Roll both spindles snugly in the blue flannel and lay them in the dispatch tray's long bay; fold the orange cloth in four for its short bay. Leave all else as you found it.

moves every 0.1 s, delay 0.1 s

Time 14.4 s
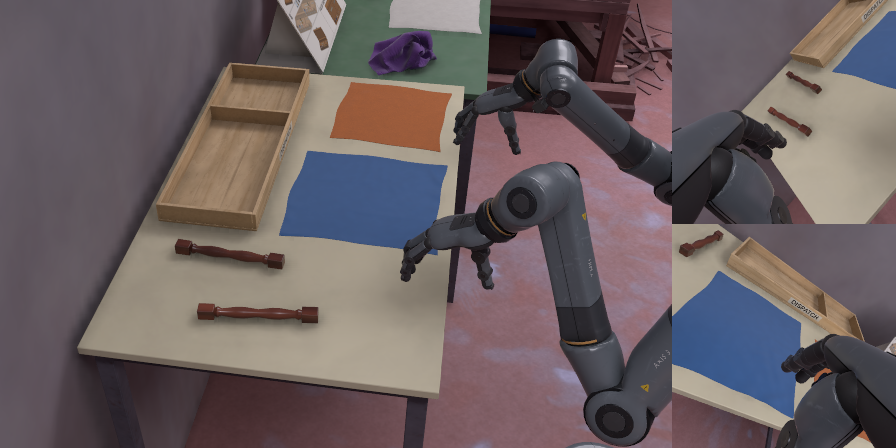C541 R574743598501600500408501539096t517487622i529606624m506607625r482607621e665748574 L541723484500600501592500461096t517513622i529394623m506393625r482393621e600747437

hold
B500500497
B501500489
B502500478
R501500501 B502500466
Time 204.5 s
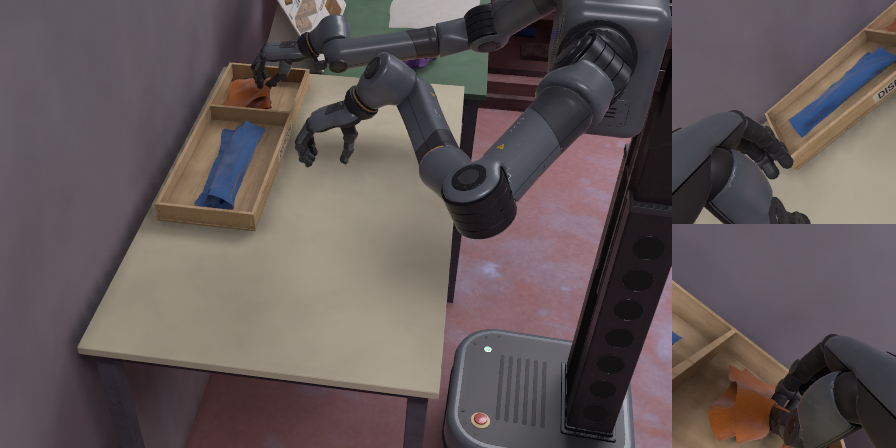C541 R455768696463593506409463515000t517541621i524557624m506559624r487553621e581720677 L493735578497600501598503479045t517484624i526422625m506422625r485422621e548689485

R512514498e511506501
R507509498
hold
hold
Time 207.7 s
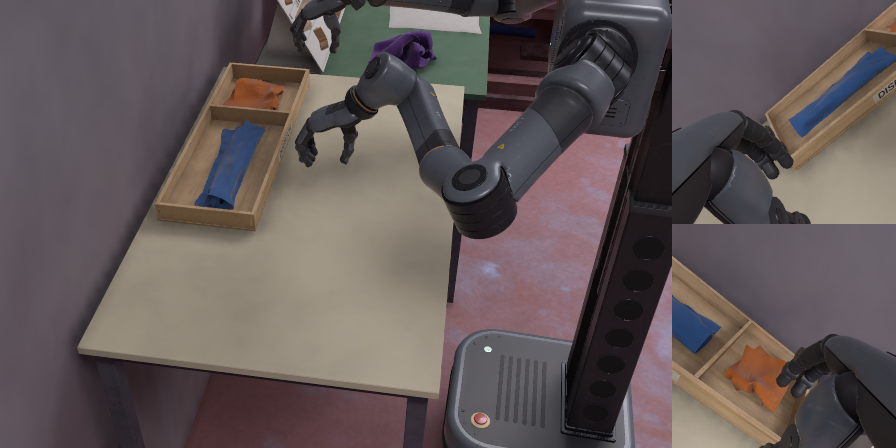C541 R486738691496600501401496516059t517509623i527585625m506585624r484585621e598712697 L493735578497600501598503479045t517484624i526422625m506422625r485422621e548689485

hold
hold
hold
hold
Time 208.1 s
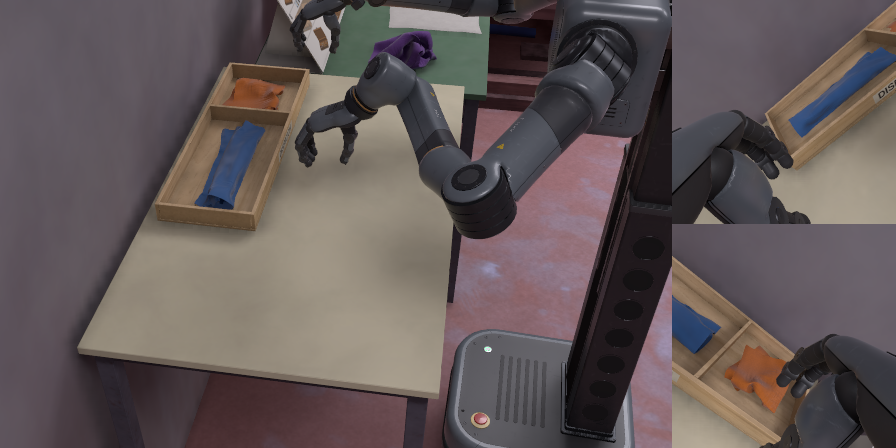C541 R486738691496600501401496516059t517509623i527585625m506585624r484585621e598712697 L493735578497600501598503479045t517484624i526422625m506422625r485422621e548689485

hold
hold
hold
hold
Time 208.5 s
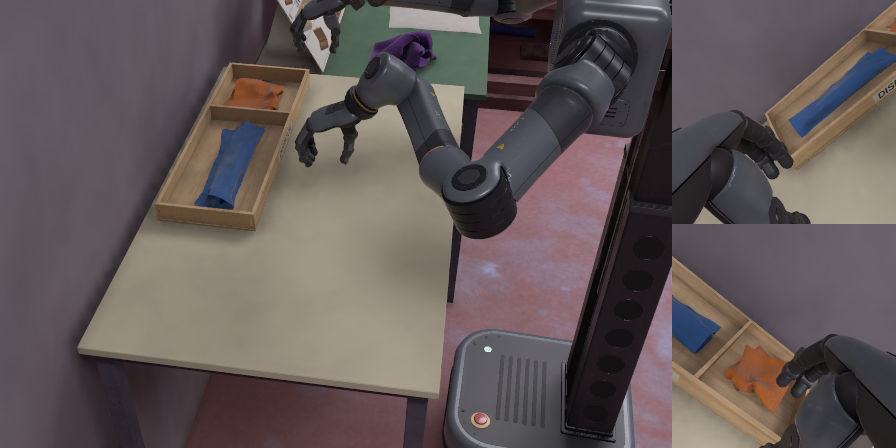C541 R486738691496600501401496516059t517509623i527585625m506585624r484585621e598712697 L493735578497600501598503479045t517484624i526422625m506422625r485422621e548689485

done
